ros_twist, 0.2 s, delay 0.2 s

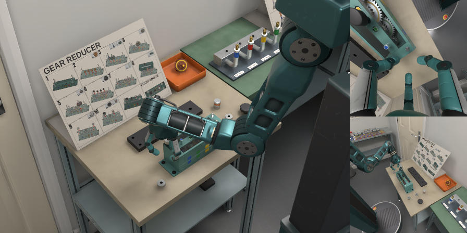R 370 175 99, -1 -1 -100, -53 85 0, 45, tips 0 -32 152, 26 15 152, -27 15 152. Base. Camera -500 666 1243, 61 -36 -71, -52 -85 -1

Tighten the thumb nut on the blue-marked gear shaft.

twist: {linear: {x: 0.053, y: -0.049, z: 0.003}, angular: {x: 0.00, y: 0.00, z: 0.00}}
gripper: {position: 0.043}
thumb: {thumb_x: 0.000, thumb_y: -0.006, thumb_z: 0.004}
index: {index_x: 0.000, index_y: 0.000, index_z: 0.000}
middle: {middle_x: 0.000, middle_y: 0.000, middle_z: 0.000}
cmd_vel: {linear: {x: 0.000, y: 0.000}, angular: {z: 0.00}}
